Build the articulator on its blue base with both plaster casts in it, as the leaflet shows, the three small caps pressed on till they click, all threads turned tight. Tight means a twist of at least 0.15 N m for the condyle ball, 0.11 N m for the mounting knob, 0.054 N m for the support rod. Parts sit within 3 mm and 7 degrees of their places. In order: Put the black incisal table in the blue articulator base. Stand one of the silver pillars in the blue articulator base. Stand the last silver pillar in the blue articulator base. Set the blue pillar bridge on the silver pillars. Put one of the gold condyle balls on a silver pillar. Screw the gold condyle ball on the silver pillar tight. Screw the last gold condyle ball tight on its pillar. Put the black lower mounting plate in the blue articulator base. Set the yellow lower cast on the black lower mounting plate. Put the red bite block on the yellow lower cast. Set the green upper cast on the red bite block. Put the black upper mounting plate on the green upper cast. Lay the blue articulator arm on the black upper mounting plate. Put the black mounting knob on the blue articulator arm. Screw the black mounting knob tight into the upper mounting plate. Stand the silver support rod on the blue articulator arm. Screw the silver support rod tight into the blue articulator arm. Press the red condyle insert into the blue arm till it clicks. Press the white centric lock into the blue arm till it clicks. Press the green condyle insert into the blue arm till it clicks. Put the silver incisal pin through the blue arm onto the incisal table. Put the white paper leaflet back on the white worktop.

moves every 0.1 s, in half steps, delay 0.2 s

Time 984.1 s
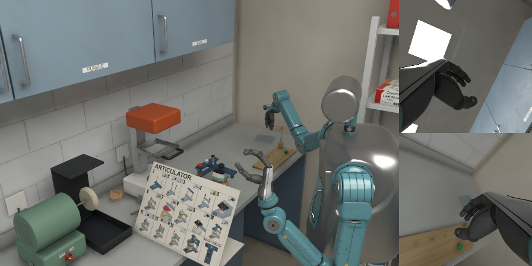C522 R603699761499600497498503600029t515525624i524569626m507569625e630693686 L534637529419447525446584503036t515479624i524428626m506428625e611727495

R579488510503532497500
R545492504503518497500
R517496502502508499500
hold
hold
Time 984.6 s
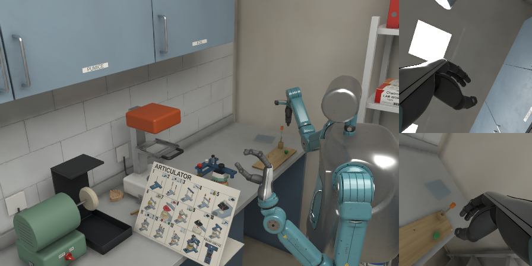C522 R622696764499600500524500597029t515525624i524569626m507569625e635692687 L534637529419447525446584503036t515479624i524428626m506428625e611727495

R500500500
R500502500t500498501i500502500m500502501
R500524500
R500554500t500498500
R499580498
R500594500
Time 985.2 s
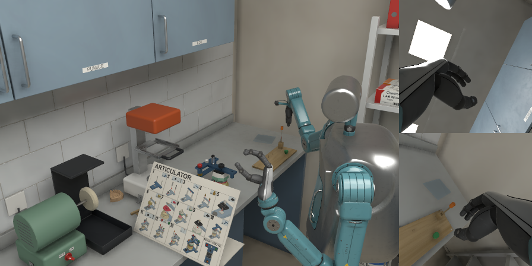C522 R622700764500600500523500597033t515523625i524571626m507571626e635695685 L534637529419447524446584503036t515479624i524428626m506428625e611727495

R500596500
R500590500
R500574500
R500554497
R499528498
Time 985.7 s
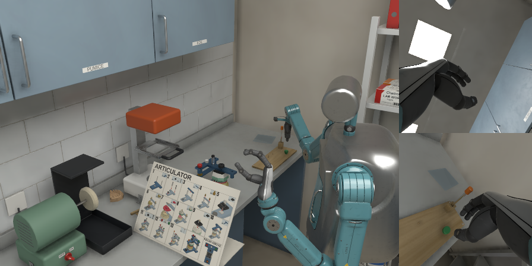C522 R622724764500600500523500597034t515522624i524571626m507571626e635705676 L534637529419447525446584503036t515479624i524428626m506428625e611727495

R500510500
hold
hold
R502520499
R503540497499500498500
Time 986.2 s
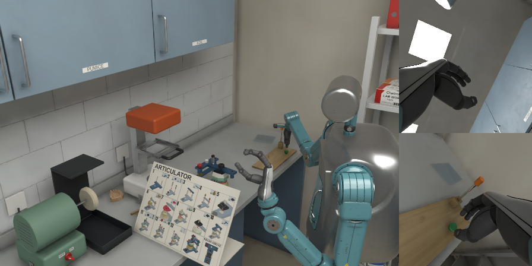C522 R622729764500600500523500597034t515522624i524571626m507571626e636707675 L534637529419447525446584503036t515479624i524428626m506428625e611727495

R503546497
R500540500
R500524500
R500508500
hold
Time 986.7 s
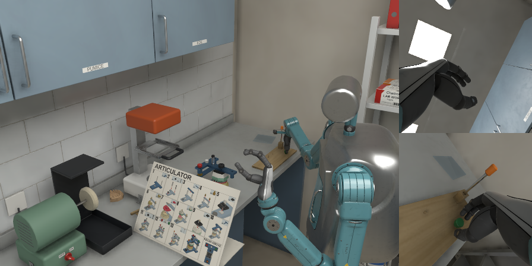C522 R622739764500600499523500597034t515522624i524571626m507571626e636709672 L534637529419447525446584503036t515479624i524428626m506428625e611727495

hold
hold
hold
R498500501
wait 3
Rt500506500i499493500m500493500
Rt500512500i499488500m500488500
Rt500512500i500488500m500488500
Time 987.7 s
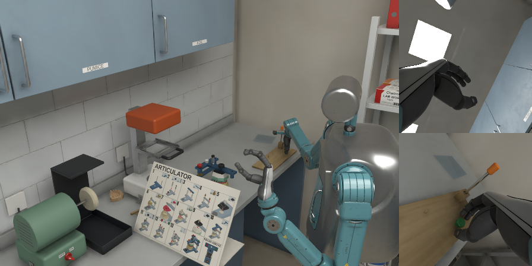C522 R622739764500600500523500597031t515523624i524569626m507569626e636709673 L534637529419447525446584503036t515479624i524428626m506428625e611727495

Rt500504500i500493499m500493499
Rt501503498i499497498m499498498
Rt502512496i499495498m499496497
Rt503520493i498492497m499494496
Rt503520494i498491497m500493497
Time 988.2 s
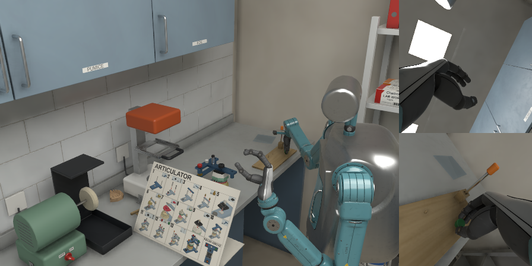C522 R622739764500600500523500597016t514530624i524561625m506560625e636709673 L534637529419447525446584503036t515479624i524428626m506428625e611727495

R500488500i498489497m500492497
R500468500t502518494
R489450493500496500500i498488496
R469440479500486500500
R445446462500480500500
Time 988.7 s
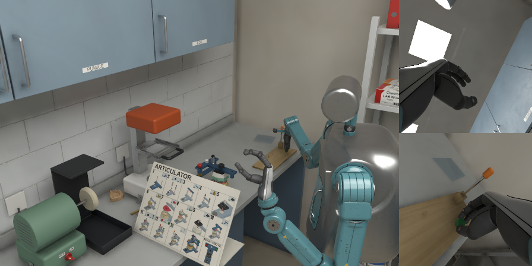C522 R621733763500600500522500597014t515531624i524562626m507560625e635708674 L534637529419447525446584503036t515479624i524428626m506428625e611727495

R427462449500478500500
R418474441500478500500e485514481
R416478439500476500500e483512483
R416480439497476500500
R415480441497476500500
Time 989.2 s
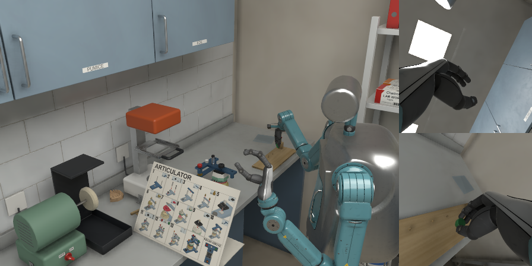C522 R603722750501600501502499600014t514531624i524561626m507560625e632711670 L534637529419447524446584503036t515479624i524428626m506428625e611727495

R414480439498478501500
R415478441498478501500
R415478441498476501500
R415478441500476500500
R416480439500478500500
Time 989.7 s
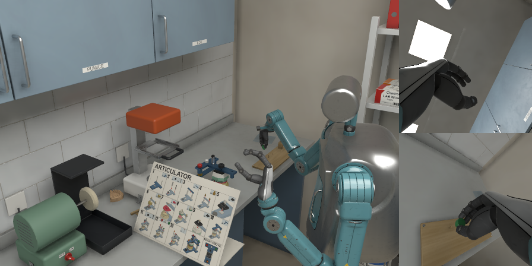C522 R580716733501600500481500598014t514531624i524561626m507560625e623712666 L534637529419447524446584503036t515479624i524428626m506428625e611727495

R416478439498478501500
R415478441498476501500
R415478441498476501500
R416478442498476501500
R416478439500476500500
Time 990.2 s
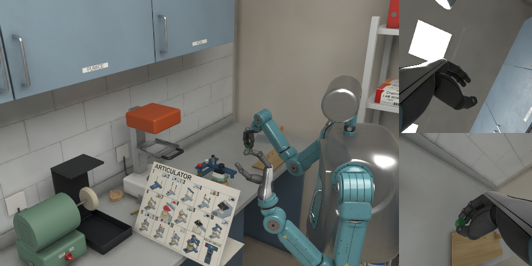C522 R557710716501600500460500592014t514531624i524561626m507560625e612710662 L534637529419447524446584503036t515479624i524428626m506428625e611727495

R416478439500478500500
R415480441498478501500
R416478442498476501500
R416478439498476501500
R418478441500478500500
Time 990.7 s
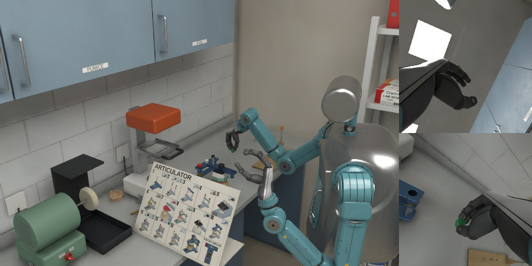C522 R535705699501600500441501581014t514531624i524561626m507560625e598704658 L534637529419447524446584503036t515479624i524428626m506428625e611727495

R421480446500480500500
R433484454500482503500
R451488465500488503500
R471492477
R487496490
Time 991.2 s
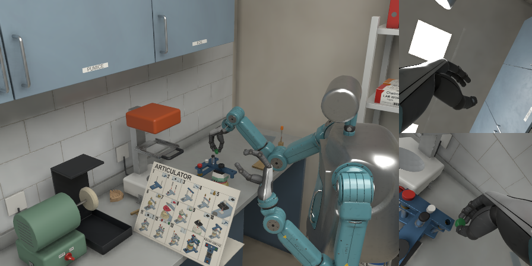C522 R516700685501600500428501570014t514531624i524561626m507560625e587697652 L534637529419447524446584503036t515479624i524428626m506428625e611727495

hold
hold
hold
R503510500500500503500
R506520501499500506500
R504526499
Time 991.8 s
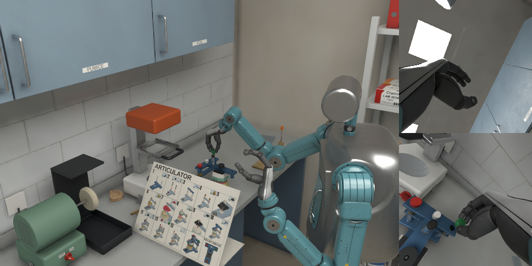C522 R514700684500600500428500569014t514531624i524561626m507560625e587697651 L534637529419447525446584503036t515479624i524428626m506428625e611726495

R503524500498500504500
hold
R500504500
hold
hold
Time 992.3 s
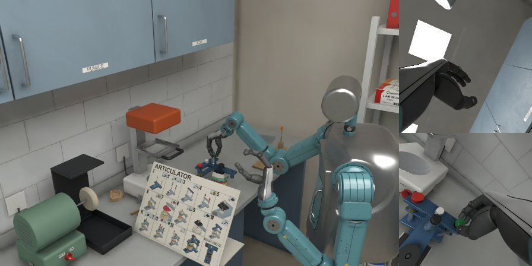C522 R515705684496600499428498569014t514531624i524561626m507560625e589700651 L534637529419447525446584503036t515479624i524428626m506428625e611726495

R500502500
R500504500
R499508498
R499510498
R500510500502500499500
R500508500
R500504500
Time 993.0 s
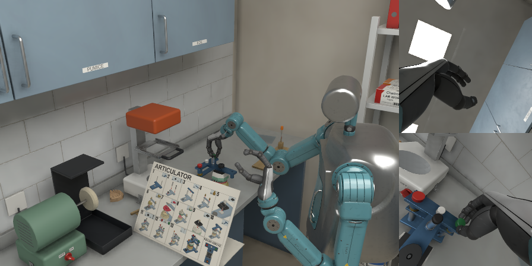C522 R515706684497600499428498569014t514531624i524561626m507560625e590701650 L534637529419447525446584503036t515479624i524428626m506428625e611726495

hold
hold
Rt504526490i497484494m499489495
R500500500t505528488i497483493m499488494
R500502500t505529488
hold
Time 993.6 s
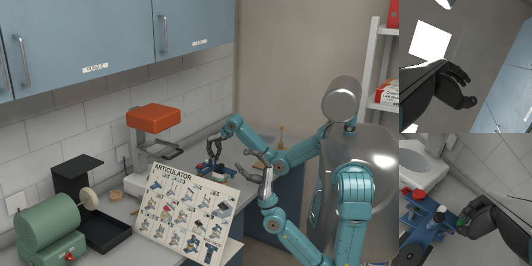C522 R515707684497600500428498569014t514532624i523561626m506560625e590702650 L534637529419447525446584503036t515479624i524428626m506428625e611726495

R500504500
R500508500
R500512500
R500518500499500498500
R500522500
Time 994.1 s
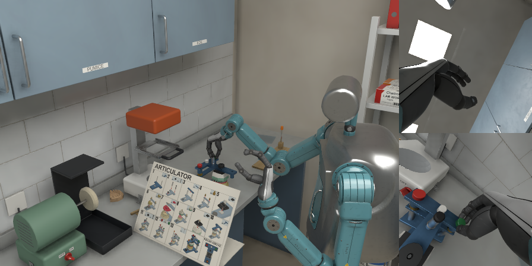C522 R515707684496600500428497569013t514532624i523561625m506560625e591702650 L534637529419447524446584503036t515479624i524428626m506428625e611726495

R500524500
R500526500
R500528500
R500530500t504529488i498485494m499486494
hold
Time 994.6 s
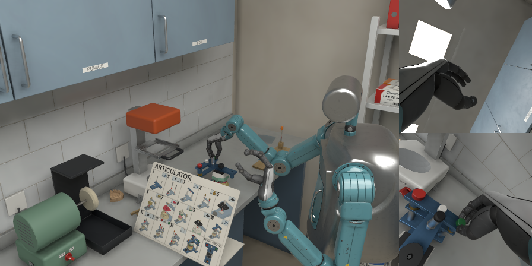C522 R515708684496600500428497570013t514532624i523561625m506560624e591702650 L534637529419447524446584503036t515479624i524428626m506428625e611726495

hold
R500520500
R500514500
R500508500
R500502500
R500500500
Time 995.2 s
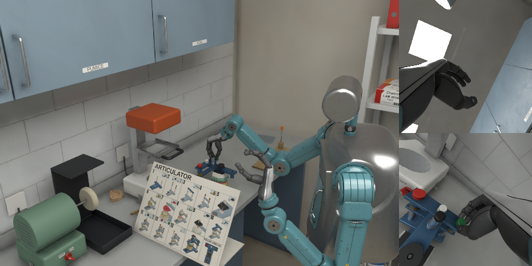C522 R515708684497600500428498570013t514532624i524561625m505559625e591702650 L534637529419447524446584503036t515479624i524428626m506428625e611727495

R500496500
R500494500
R500492500
hold
hold
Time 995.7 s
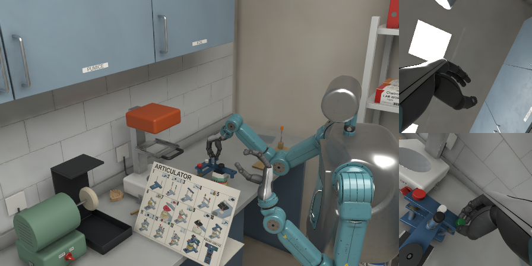C522 R515707684498600499428499569013t514532624i524561625m505559625e590701650 L534637529419447525446584503036t515479624i524428626m506428625e611727495

hold
R500502500
R500504500
R500506500
R500504500
hold
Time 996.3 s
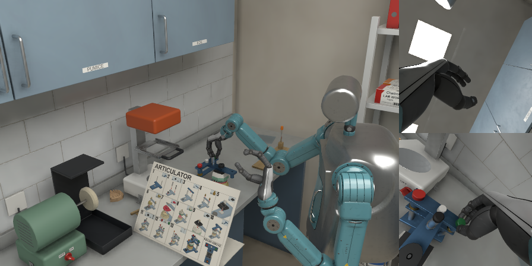C522 R515707684497600499428498570013t514532624i524561625m505559625e590702650 L534637529419447525446584503036t515479624i524428626m506428625e611726495

R500502500
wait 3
Rt503522492i498488496m500490495
Rt501508498i499496499m500496499
Rt500499500i500501500m500501500
Rt500499500i500501500m500501500
Rt500499500i500502500m500502500
Rt500498500i500502500m500502500
Rt500495500i500505500m500507500
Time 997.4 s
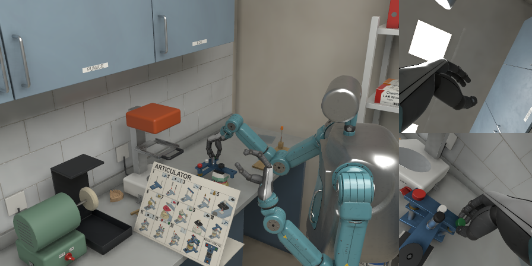C522 R515708684497600499428499569018t514530624i525563626m506562625e590702650 L534637529419447525446584503036t515479624i524428626m506428625e611726495

Rt501492500i499508500m500509500
Rt501494500i499506500
Rt501497500m501504500
R500498500
R500484500
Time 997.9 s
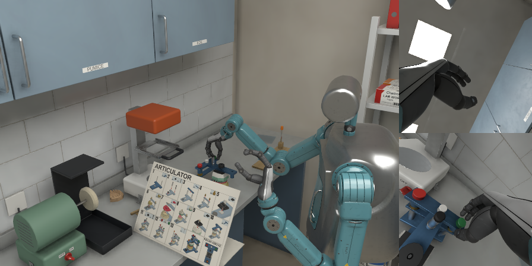C522 R515708684497600499428499569034t515522624i524571626m506571625e590702650 L534637529419447525446584503036t515479624i524428626m506428625e611726495

R500466500
R500446500
R500434500
R500424500
R500422500
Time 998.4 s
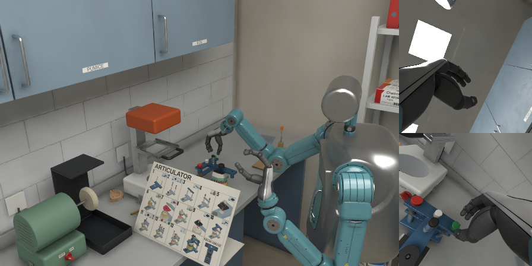C522 R515697684497600499428498569034t515522624i524571626m506571625e586696652 L534637529419447524446584503036t515479624i524428626m506428625e611726495

R500430500
R499446498
R499470498
R500490500
hold
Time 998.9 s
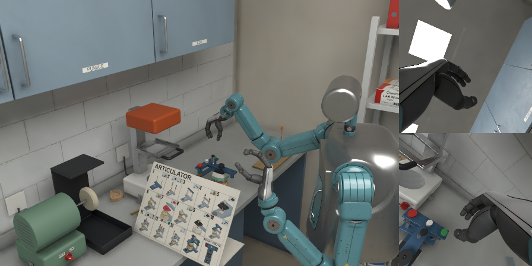C522 R515681683497600499428499569034t515522624i524571626m506571625e580686653 L534637529419447524446584503036t515479624i524428626m506428625e611726495

hold
hold
R499498498500496500500
R496496495501490502500e505498512
R492492491503480500500
R490490485504470499500e508492522
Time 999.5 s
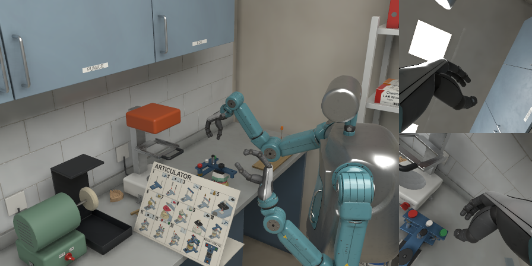C522 R514681683497600500426498567034t515522624i524571626m507571625e581686655 L534637529419447524446584503036t515479624i524428626m506428625e611727495

R489488478507460499500e513492528
R490490472509452498500e517492533
R492490465509444498500e519488536
R498492460509438498500e522486539
R504496455507434496500e524486542
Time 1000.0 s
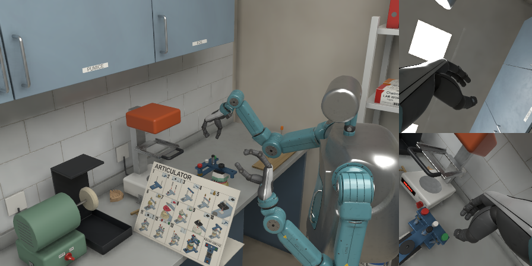C522 R512678677498600506406496533034t515522624i524571626m507571625e584684662 L534637529419447525446584503036t515479624i524428626m506428625e611726495

R513502453506432495500e526484544
R520504452503430495500e529482541
R527506452501432494500e530480540
R536508452498436494500e530480540
R540512457496440493500e529482536
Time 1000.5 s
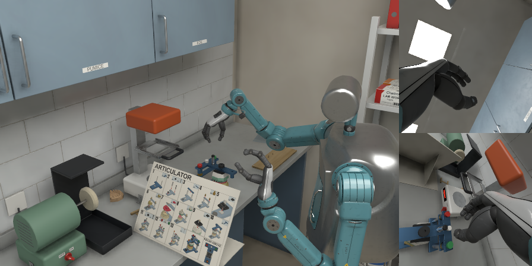C522 R516678664497599511404500471034t515522624i524571626m507571625e591679673 L534637529419447525446584503036t515479624i524428626m506428625e611726495

R541510461492446494500e528482531
R542508466489452493500e527484527
R538506471491460495500e523486522
R532504479491470495500e520488518
R524502485492478496500e513492513
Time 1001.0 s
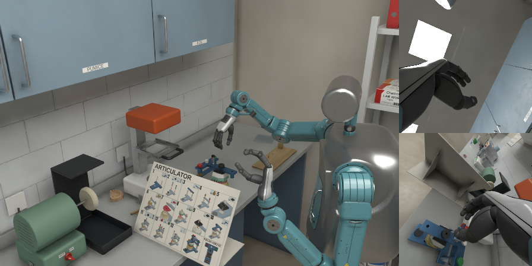C522 R527681654498600504428502430034t515522624i524571626m507571625e598675681 L534637529419447525446584503036t515479624i524428626m506428625e611726495

R515500490493486498500e509496508
hold
hold
R500502500
hold
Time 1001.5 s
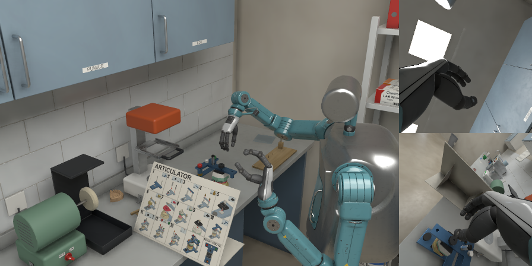C522 R531681652500600500437500423034t515522624i524571626m507571625e600674683 L534637529419447525446584503036t515479624i524428626m506428625e611727495

Ri500501500m500501500
R500516500t500495500i500506500m500505500
R500544500m500505500
R500568500
R500580500i500501500
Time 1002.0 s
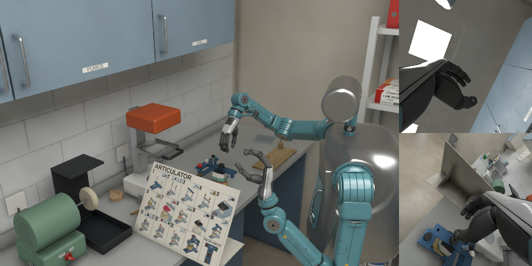C522 R531685652500600500437500423042t515519624i524576626m507575625e602676684 L534637529419447524446584503036t515479624i524428626m506428625e611727495

R500574500
R501558502
R501536502
hold
hold
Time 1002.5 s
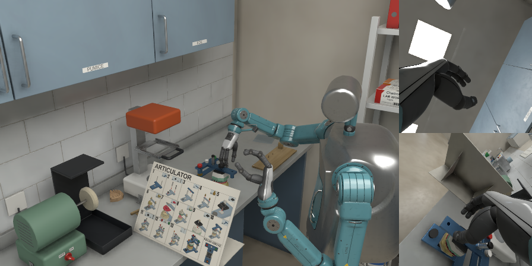C522 R531702652500600500437500423045t515517624i524577626m507577625e607683683 L534637529419447525446584503036t515479624i524428626m506428625e611727495

R500502500
R500518500500498500500
R502534499
R500540497501498502500
R500536500
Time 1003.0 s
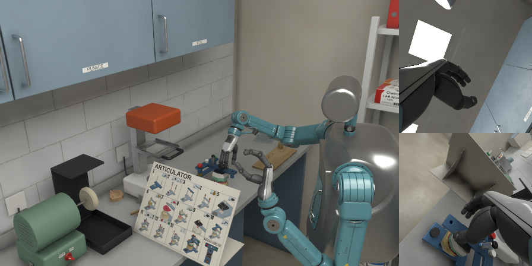C522 R531706652500600500437500422045t515517624i524577626m507577625e608685683 L534637529419447525446584503036t515479624i524428626m506428625e611727495

R500522500
hold
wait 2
Rt500506501i500494500m500494500
Rt500511501i500488500m500489500
Rt500502500i500499500m500499500
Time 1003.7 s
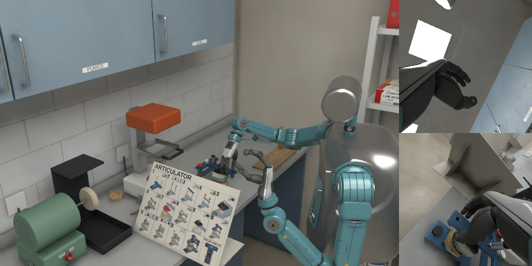C522 R531711652499600500438500422044t515517624i524577626m507576625e610687683 L534637529419447525446584503036t515479624i524428626m506428625e611727495

Rt500506498i500498499m500498499
Rt501510497i499496498m500497498
Rt501513497i499494499m500494498
hold
Ri500494499
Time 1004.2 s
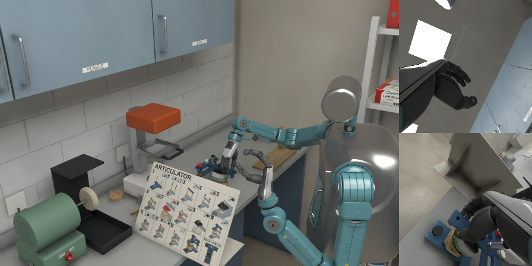C522 R531711652499600500438500422030t515525624i523570625m507569625e610687683 L534637529419447525446584503036t515479624i524428626m506428625e611727495

R500500500t501512498m499495499
R498500501
R500500503
R500500503
R498500504
R500500503
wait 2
R500500503
hold
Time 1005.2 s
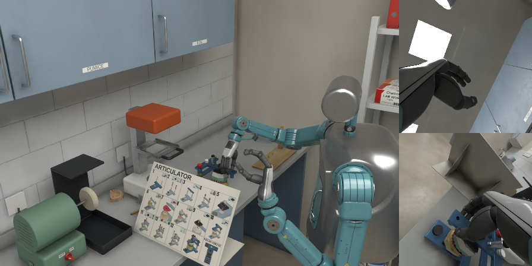C522 R531711652499600500438500422029t515525624i524570625m506569625e610687683 L534637529419447524446584503036t515479624i524428626m506428625e611727495

R501500504
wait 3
R501500502
hold
R501500502
R501500502
hold
hold
Rt500506499i499497499m500497499
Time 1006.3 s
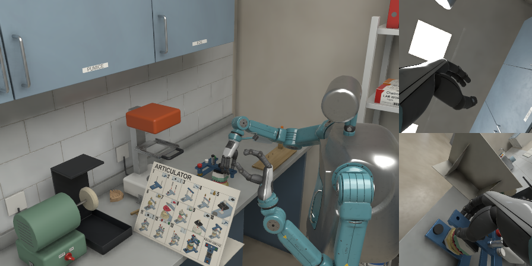C522 R532711653499600500438500422031t515525624i524570625m506570625e611687683 L534637529419447525446584503036t515479624i524428626m506428625e611727495

Rt501500500i500499500m500499500
Rt500499500i500501500m500501500
Rt500498500i500502500m500502500
Rt500498500i500502500m500502500
Rt500497500i500503500m500503500
Rt500494500i500505500m500505500
Ri500504500m500504500
Rm500502500
hold
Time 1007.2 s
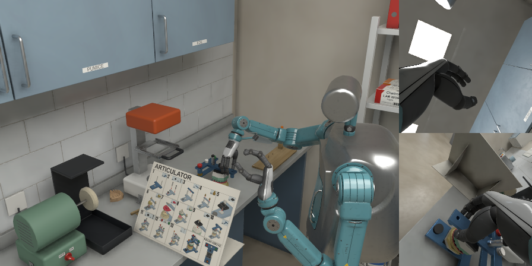C522 R532711653499600500438500422043t515519624i524576625m506577625e611687683 L534637529419447525446584503036t515479624i524428626m506428625e611727495

R500490500
R500474500
R500452500
R500430500
R500416500
